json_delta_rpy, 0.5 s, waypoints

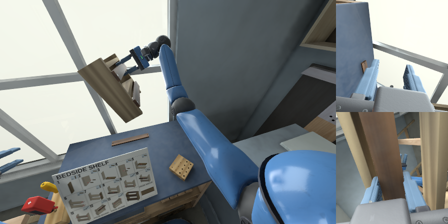R 697 15 1455, 0 92 -40, -18 -39 -90, 39. L 545 518 1191, 85 -19 -49, 47 -15 87, 45. Base. Head -18 40. Camera 113 -26 1641, 73 -24 -64, -31 -95 0

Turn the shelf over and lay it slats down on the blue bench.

{"right": {"position": {"x": -39.9, "y": 39.1, "z": -5.0}, "rotation": {"roll": 15.9, "pitch": -0.2, "yaw": 13.4}, "grip": 0.00}, "left": {"position": {"x": 39.0, "y": -107.1, "z": 50.0}, "rotation": {"roll": -7.5, "pitch": -8.6, "yaw": -16.5}}, "base": {"forward": -0.1, "left": -0.1, "turn_left": 0.0}}
